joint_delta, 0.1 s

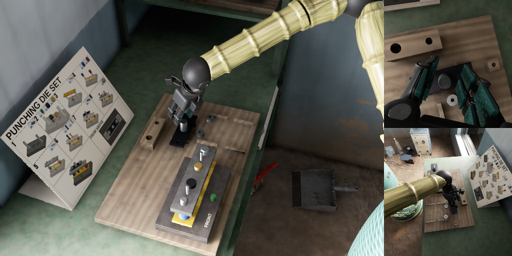R joints 143 42 35 108 -80 -62 -102, 772 -312 105, 32 -16 -93, -45 -89 0, 42. Torso joints 493. Camera 354 596 1080, 27 -64 -72, -93 -37 -1

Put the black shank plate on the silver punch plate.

R490497491506487516513500
